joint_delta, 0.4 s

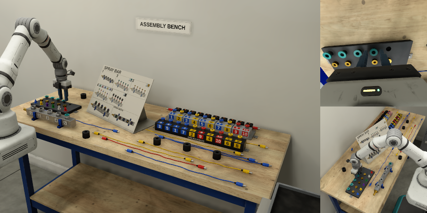R joints -17 46 92 0 43 18, 624 177 48, -1 0 -100, -1 -100 0, 35. Torso joints 547. Base. Camera -716 -1198 741, 82 43 -38, 47 -88 1

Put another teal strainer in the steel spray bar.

R500505499500496500500 B500500500
